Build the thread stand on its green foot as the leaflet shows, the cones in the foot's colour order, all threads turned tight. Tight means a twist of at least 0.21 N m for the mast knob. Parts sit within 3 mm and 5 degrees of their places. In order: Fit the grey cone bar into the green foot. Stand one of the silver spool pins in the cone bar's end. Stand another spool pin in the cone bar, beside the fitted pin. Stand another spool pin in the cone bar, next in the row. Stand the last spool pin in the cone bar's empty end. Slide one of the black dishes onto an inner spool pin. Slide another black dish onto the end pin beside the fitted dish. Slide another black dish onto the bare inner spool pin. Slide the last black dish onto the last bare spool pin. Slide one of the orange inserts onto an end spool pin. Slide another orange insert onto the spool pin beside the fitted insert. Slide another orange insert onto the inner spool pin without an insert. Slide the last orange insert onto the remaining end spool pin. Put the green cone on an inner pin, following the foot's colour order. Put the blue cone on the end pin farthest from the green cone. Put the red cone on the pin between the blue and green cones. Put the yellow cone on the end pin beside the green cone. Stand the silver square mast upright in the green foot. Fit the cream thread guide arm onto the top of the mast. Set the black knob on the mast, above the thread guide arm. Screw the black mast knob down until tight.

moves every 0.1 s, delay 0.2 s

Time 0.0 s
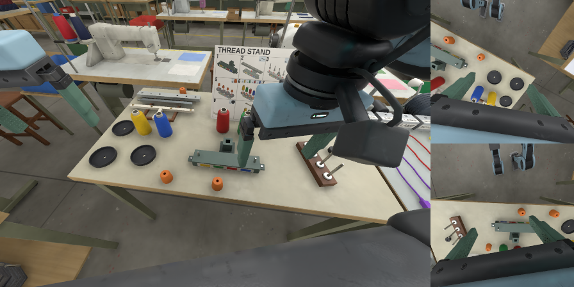C551 R524554284499600499401499487110e601514293 L430546296500600500401500486110e373510247 E492551

hold
B501501496
B505502486
B511504472
B516506459
B521507447
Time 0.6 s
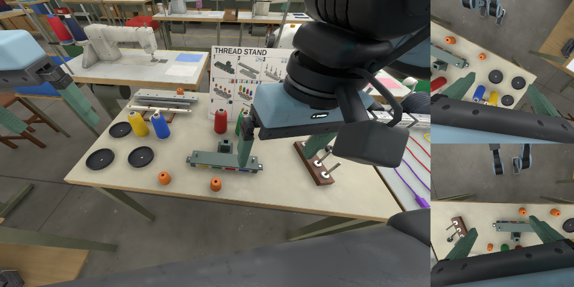C551 R524554285499600500401499487110e600514294 L430546296500600500401500486110e373510246 E492551

B525508438
B527509431
B528509427
B529509426
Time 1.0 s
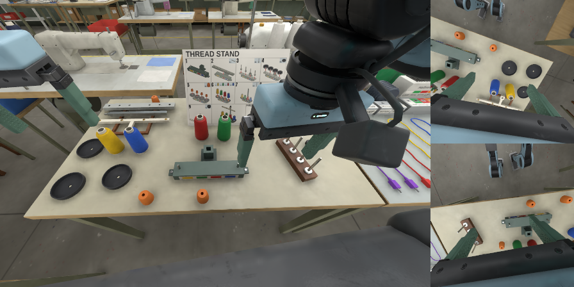C551 R524554284499600500401499487110e601514293 L430546296500600500401500486110e373510247 E492551

B528509428
B526509432
B523508440
B519506450
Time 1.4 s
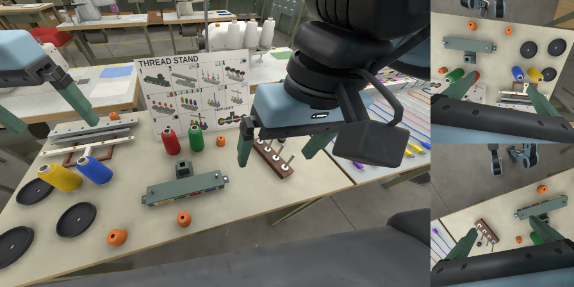C551 R524554284499600499401499487110e599514294 L430546296500600499401500486110e372510242 E492551

B515505460
B510504473
B505502487
hold
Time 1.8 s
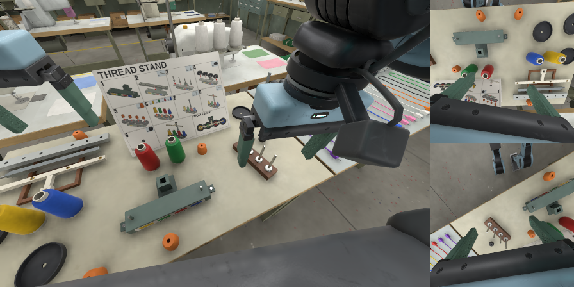C551 R524554284499600499401499487110e600514293 L430546296500600499401500486110e373510245 E492551

hold
hold
hold
hold
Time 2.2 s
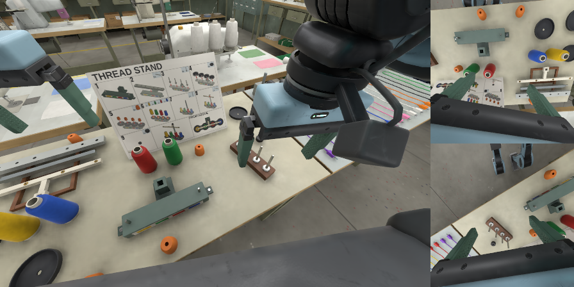C551 R524554285499600499401499487110e600514293 L430546296500600500401500486110e373510247 E492551

E512501
E538503
E568506
E586508
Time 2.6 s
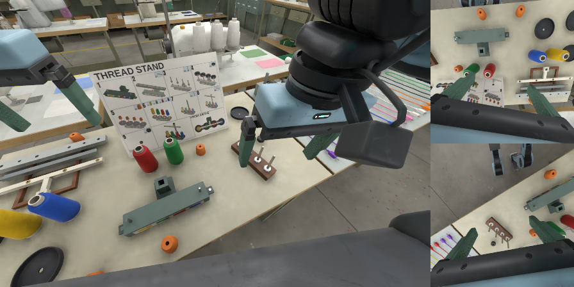C551 R525554284499600499401499489110e602514291 L431546298500600500401500489110e373510250 E493551

E584508
E559506
hold
hold
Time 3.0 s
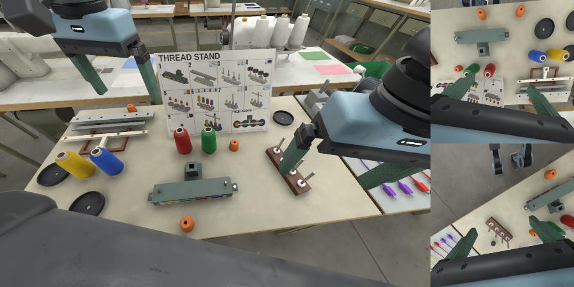C553 R542553272499600500403499523110e616513253 L458545317500600500403500522110e387509291 E513553

hold
hold
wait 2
R505502503498507501500 L493504509506501500460
R511503507496515502500 L485509520514503500500
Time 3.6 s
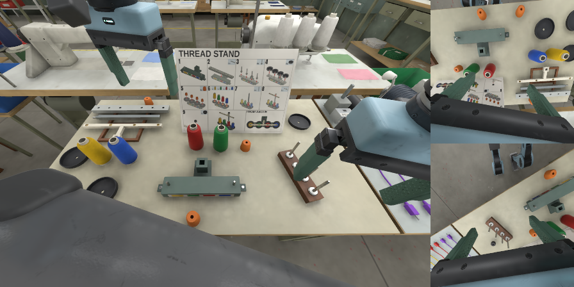C553 R544553270499600500404499530110e618513245 L464545320500600500404500529110e392509299 E517553

R516505512495524503500 L476513532521505500500
R519506515494530503500 L470515540527506500500
R521507516493533505500e513509485 L466514542530506501500
R522507517493534506500e513508483 L466512540530506502500e466530478
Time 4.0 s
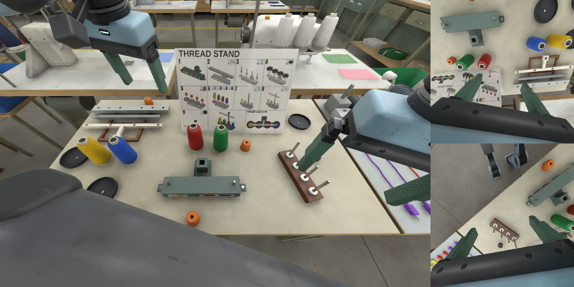C553 R549555273496600495413499549110e620516243 L458548328500598518406494533074e385513296 E517553

R522507518495534507500e513509482 L466509537529506503500
R521507518496534507500e512509482 L467507533528505504500
R521507519497534507500 L468504528527504506500
R521507519498533508500 L469502524526504507500
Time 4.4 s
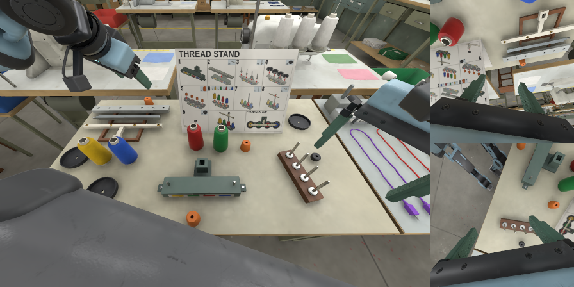C553 R558558280483598490448500586110e626520236 L443554345502581558409477535070e371525287 E517553

R521508520499533509500 L469500520525504507500
R522508520500533509500 L469499516524503508500
R522508520501533508500 L469497512523503509500
R522509521502534508500e508507479 L469497509522503510500
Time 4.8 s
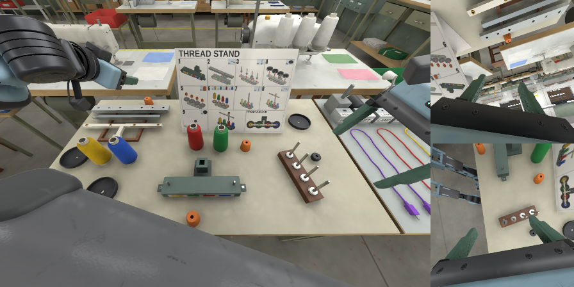C553 R569561290466594501504500600110e632526226 L428555357500549587416454527070e359537271 E517553

R521511521503534508500e508506477 L469496504521503512500
R521512520504532507500 L470494499520503513500
R516513515504526505500 L471494492520503514500
R509511509503518503500 L473494487518504515500e493513459
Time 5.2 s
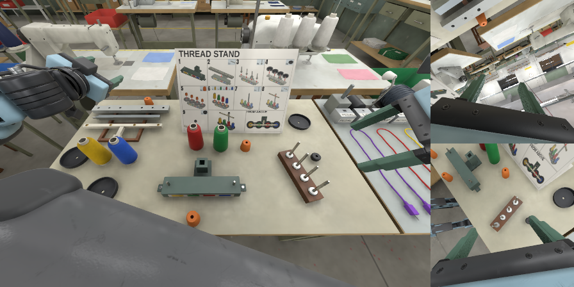C553 R577565298461590520547501588110e635529219 L416554360499523597424437514070e355542260 E517553

R504506504502510502500 L473493481517504517500
R501502501 L474493476516504519500
L476496471513504521500
L477500467511504522500
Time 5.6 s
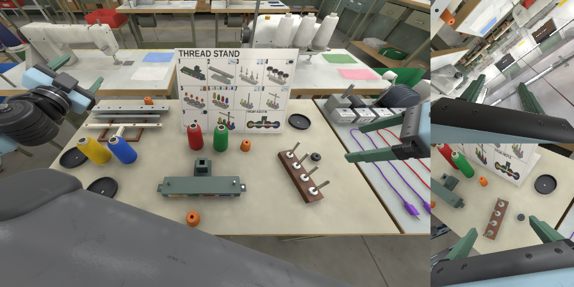C553 R583569303463586535570501571110e636532213 L404552354503496600441419498070e351546242 E517553

L484504467507506521500
L492508470502508521500e514521453
L500510478498510521500e513520463
L505511485495512520500
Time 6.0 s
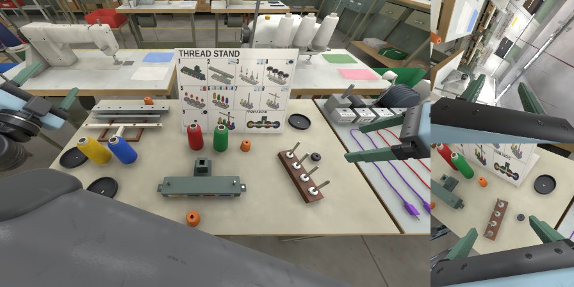C553 R583569303463586535570501571110e636532214 L395552341514483597468406488070e353552218 E517553

L509512492493514521500
L511512498492515522500e504519504
L513510502492517523500e498510516
L514508503494520524500e494504524
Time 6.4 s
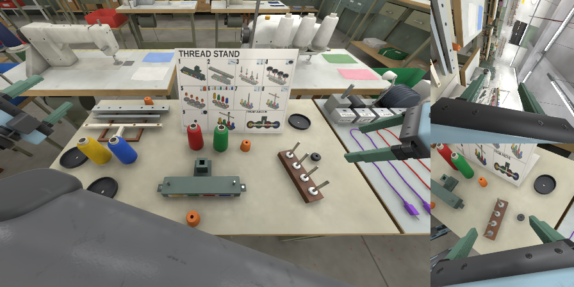C553 R582569303463586535570501571110e636532214 L396557333535496594498400497070e358562207 E517553

L513507501496521524500e492498525
L511506497498522525500e491490523
L507505492500522527500e492486521
L502505489500522528500e493486519
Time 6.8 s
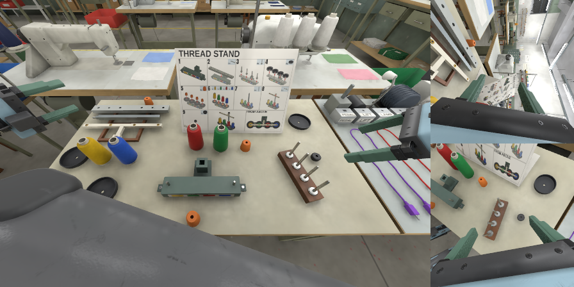C553 R582569303463586535570501571110e636532213 L401560334557520580533406500070e356564215 E517553

L497506486499520529500e494486516
L492506485499517531500e495485514
L486507482499514532500
L479507480499511534500
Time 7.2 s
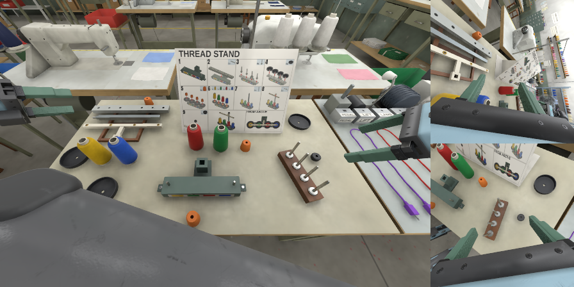C553 R582569303463586535570501571110e636532213 L402563329566547559567427484070e353558223 E517553

L471507477499506535500e499489494
L466505475499502534500e501493489
L469503478499500527500
L476502483500498520500
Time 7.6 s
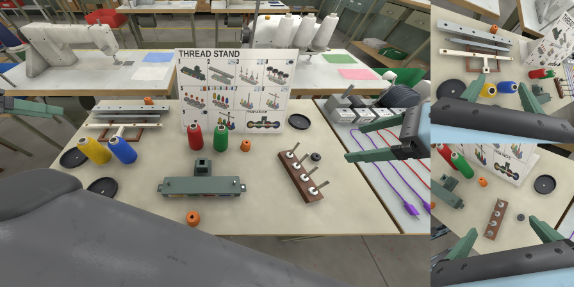C553 R582569303463586535570501571110e636532213 L393565320543576549590468471070e352552224 E517553

L487502491500498511500
L496500497
hold
hold
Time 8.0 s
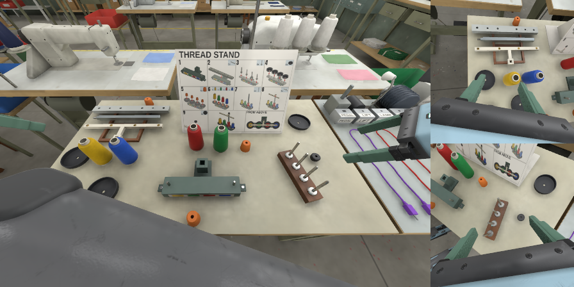C553 R583570303463586535570501571110e636532214 L382567313517585549596497472070e353551219 E517553

L503504508499504500488
L506508518498509500500
L509512528498514501500e495495529
L511515534498517501500e496493538
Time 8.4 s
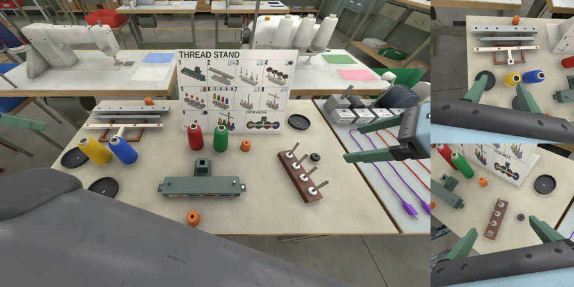C553 R583570303463586535570501571110e636532214 L383568316518586548595497468058e353550220 E517553

L511516536498519501500e498491542
L511516536498519502500e500490542
L511516536498518502500e503490543
L511517536498518502500
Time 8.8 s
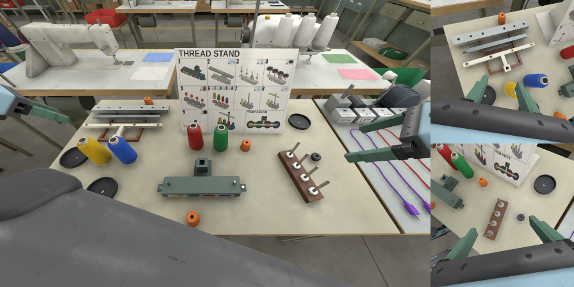C553 R582569303463586535570501571110e636532214 L388574332529588537581497442058e351545240 E517553

L511516536499518503500
L511517536499519503500
L511516536499519502500
L511516536499518503500
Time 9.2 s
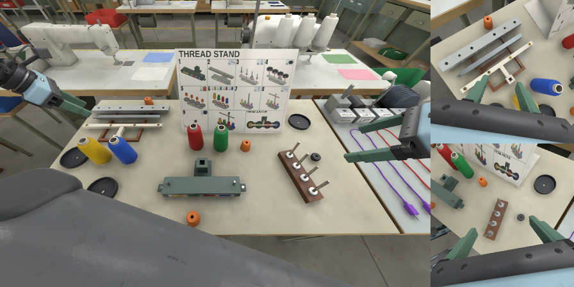C553 R583570303464586535570501571110e636532214 L393581346535590526565497424058e353542255 E517553

L510516536499518503500
L510517536499519503500
L510518536500519503500
L509518535500518503500
